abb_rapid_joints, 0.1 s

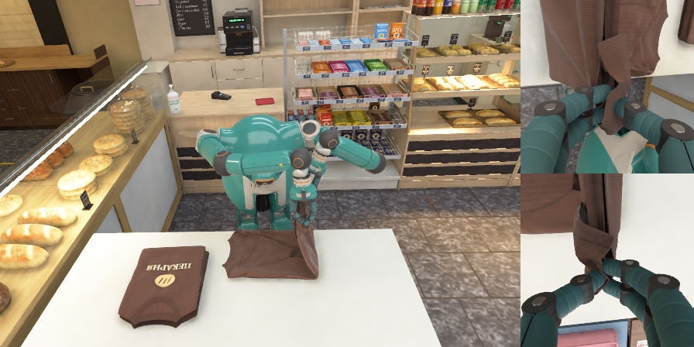R joints 109 15 -62 56 84 -97 -17, 527 93 1107, 18 4 -98, 17 98 7, 0, tips 0 -10 145, 12 2 146, -12 2 146. L joints 66 57 -21 125 -73 102 -18, 335 128 1105, -1 -40 -91, -16 -90 40, 0, tips 0 12 145, 12 -3 146, -12 -3 146. Torso joints 486. Base. Camera 1441 -140 1910, -84 8 -54, 13 99 -5
T_ROB_R: MoveAbsJ [108.6,14.8,-61.8,55.7,84.2,-97.5,-16.7], vmax, fine, tool0;
T_ROB_R: g_MoveTo 0.0;
T_ROB_R: Set_thumb [0.0,-10.1,144.5];
T_ROB_R: Set_index [11.5,2.2,145.6];
T_ROB_R: Set_middle [-11.5,1.7,146.2];
T_ROB_L: MoveAbsJ [66.0,57.5,-21.0,124.8,-73.3,101.6,-18.5], vmax, fine, tool0;
T_ROB_L: g_MoveTo 0.0;
T_ROB_L: Set_thumb [0.0,12.5,144.8];
T_ROB_L: Set_index [11.5,-2.9,145.8];
T_ROB_L: Set_middle [-11.5,-3.0,146.1];
Set_torso [485.5];
Set_base [0.0,0.0,0.0];

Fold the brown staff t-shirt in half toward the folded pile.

T_ROB_R: MoveAbsJ [103.6,21.1,-60.3,66.2,84.9,-95.7,-13.5], vmax, fine, tool0;
T_ROB_R: Set_thumb [0.0,16.0,129.3];
T_ROB_R: Set_index [11.5,-17.1,134.8];
T_ROB_R: Set_middle [-11.5,-19.6,133.6];
T_ROB_L: MoveAbsJ [70.9,57.1,-29.3,126.5,-75.1,98.4,-15.0], vmax, fine, tool0;
T_ROB_L: Set_thumb [0.0,-14.6,129.3];
T_ROB_L: Set_index [11.5,17.7,134.0];
T_ROB_L: Set_middle [-11.5,17.3,134.6];
Set_base [0.0,-0.1,0.0];
